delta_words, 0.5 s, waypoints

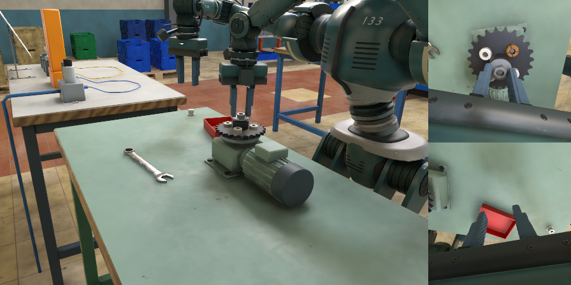R -75 213 1042, -1 100 0, -81 0 59, 44. L 70 256 867, -2 100 0, 99 2 16, 27. Base. Camera 405, 0 37 93, 100 -1 0

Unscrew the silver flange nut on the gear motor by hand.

R right 0 L right 1 down 1 tipnear 1 cw 47 B500500500
